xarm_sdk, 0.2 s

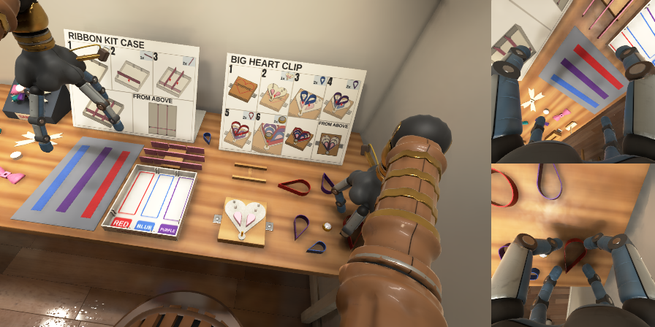R 426 -421 45, 3 -6 -100, -57 -82 3, 63, tips 0 -41 179, 42 0 179, 0 41 179, -48 0 179. L 479 340 159, 0 0 -100, 0 -100 0, 195, tips 0 110 179, 110 0 179, 0 -110 179, -110 0 179. Camera 67 -150 569, 67 7 -74, 19 -98 8
right.set_servo_cartesian([426.4, -421.4, 45.2, 178.2, -3.6, -34.6])
right.set_gripper_position(272)
right.move_thumb(0.0, -40.8, 179.1)
right.move_index(41.8, -0.4, 178.7)
right.move_middle(0.1, 41.4, 179.0)
right.move_ring(-48.1, 0.3, 179.0)
left.set_servo_cartesian([479.1, 340.4, 159.0, -179.9, 0.1, 0.0])
left.set_gripper_position(850)
left.move_thumb(0.0, 109.8, 178.8)
left.move_index(109.8, 0.0, 178.8)
left.move_middle(0.0, -109.8, 178.8)
left.move_ring(-109.8, 0.0, 178.8)

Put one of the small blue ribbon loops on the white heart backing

right.set_servo_cartesian([413.0, -407.7, 71.4, 178.5, -3.7, -35.6])
right.move_thumb(0.0, -40.9, 179.1)
right.move_index(41.6, -0.4, 178.7)
right.move_middle(0.1, 41.8, 179.2)
right.move_ring(-43.5, 0.3, 179.0)
left.set_servo_cartesian([479.0, 340.5, 159.1, -179.9, 0.1, 0.0])
